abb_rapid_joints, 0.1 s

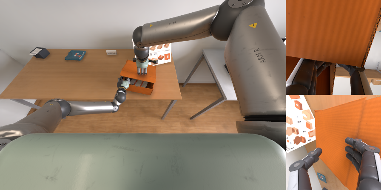R joints 105 4 -118 85 -62 -9 -6, 647 3 1115, 44 -2 -90, -90 5 -44, 57, tips 0 -38 145, 23 37 147, 0 37 147, -23 40 148. L joints 44 33 -103 87 62 -43 -36, 658 156 994, 98 0 -21, 0 100 -2, 0, tips 0 9 144, 23 -7 146, 0 -7 146, -23 -7 145. Torso joints 912. Base. Head 0 60. Camera 123 2 1621, 49 0 -87, 0 -100 0
T_ROB_R: MoveAbsJ [105.4,4.3,-117.8,85.1,-61.8,-8.8,-5.5], vmax, fine, tool0;
T_ROB_R: g_MoveTo 57.3;
T_ROB_R: Set_thumb [0.0,-38.1,144.5];
T_ROB_R: Set_index [23.0,36.8,146.6];
T_ROB_R: Set_middle [0.0,37.0,146.7];
T_ROB_R: Set_ring [-23.0,40.5,147.6];
T_ROB_L: MoveAbsJ [44.3,33.3,-103.2,87.5,61.6,-42.8,-35.8], vmax, fine, tool0;
T_ROB_L: g_MoveTo 0.0;
T_ROB_L: Set_thumb [0.0,8.8,144.2];
T_ROB_L: Set_index [23.0,-7.2,145.6];
T_ROB_L: Set_middle [0.0,-7.3,145.8];
T_ROB_L: Set_ring [-23.0,-7.5,144.9];
Set_torso [911.8];
Set_base [0.0,0.0,0.0];
Set_head [0.1,60.2];

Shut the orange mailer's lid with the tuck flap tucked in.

T_ROB_R: MoveAbsJ [106.2,4.4,-117.2,86.5,-63.0,-8.6,-4.6], vmax, fine, tool0;
T_ROB_R: g_MoveTo 56.5;
T_ROB_R: Set_thumb [0.0,-37.6,144.6];
T_ROB_R: Set_index [23.0,36.4,146.7];
T_ROB_R: Set_middle [0.0,36.4,146.8];
T_ROB_R: Set_ring [-23.0,42.9,146.6];
T_ROB_L: MoveAbsJ [44.3,33.3,-103.1,87.6,61.4,-43.0,-35.7], vmax, fine, tool0;
T_ROB_L: Set_thumb [0.0,-3.9,138.1];
T_ROB_L: Set_index [23.0,-2.9,143.7];
T_ROB_L: Set_middle [0.0,-1.6,142.9];
T_ROB_L: Set_ring [-23.0,-0.8,142.6];
